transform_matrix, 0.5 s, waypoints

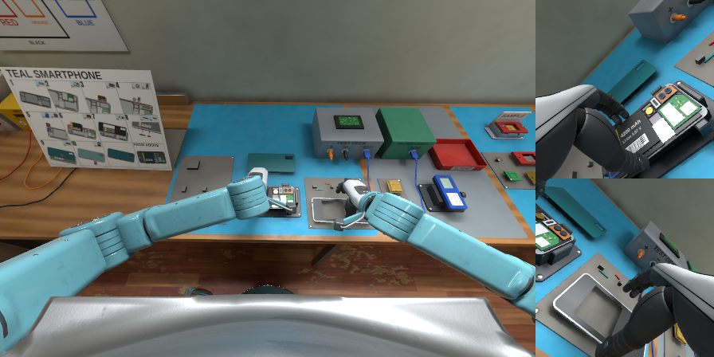R 384 -214 44, 2 0 -100, 100 -4 2, 88, tips 15 -4 125, 21 98 126, 4 98 125. L 420 21 47, 1 0 -100, -100 0 -1, 62, tips 15 -8 125, 21 -85 126, 4 -85 125. Base. Head 0 58. Camera 138 0 586, 53 0 -85, 0 -100 0
right matrix: 0.042 0.999 0.017 0.384 0.999 -0.042 0.002 -0.214 0.002 0.017 -1.000 0.044; gripper: 0.088; thumb: 0.015 -0.004 0.125; index: 0.021 0.098 0.126; middle: 0.004 0.098 0.125
left matrix: 0.001 -1.000 0.012 0.420 -1.000 -0.001 -0.002 0.021 0.002 -0.012 -1.000 0.047; gripper: 0.062; thumb: 0.015 -0.008 0.125; index: 0.021 -0.085 0.126; middle: 0.004 -0.085 0.125
base: 0.000 0.000 0.000
head: 0.001 1.013

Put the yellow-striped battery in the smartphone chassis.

right matrix: 0.042 0.999 0.017 0.384 0.999 -0.042 0.002 -0.213 0.002 0.017 -1.000 0.029; thumb: 0.015 -0.005 0.125; middle: 0.004 0.099 0.125
left matrix: -0.016 -0.999 0.033 0.420 -1.000 0.016 -0.003 0.029 0.002 -0.033 -0.999 0.070; gripper: 0.083; thumb: 0.015 0.003 0.125; index: 0.021 -0.097 0.126; middle: 0.004 -0.096 0.126
head: 0.002 1.010
